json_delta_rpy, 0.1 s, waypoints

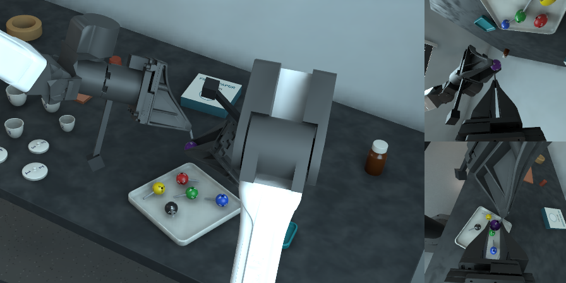R 476 -97 132, 17 72 -68, 98 -8 17, 22. L 482 -75 163, 43 -86 -27, 74 51 -44, 3. Camera -386 -380 852, 76 22 -61, 34 -94 8

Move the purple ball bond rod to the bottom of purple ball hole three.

{"right": {"position": {"x": 0.0, "y": -0.2, "z": 0.0}, "rotation": {"roll": 0.0, "pitch": -0.3, "yaw": 0.1}, "grip": 0.23}, "left": {"position": {"x": 0.5, "y": 4.0, "z": -5.8}, "rotation": {"roll": 0.0, "pitch": 0.2, "yaw": 0.0}, "grip": 0.00}}
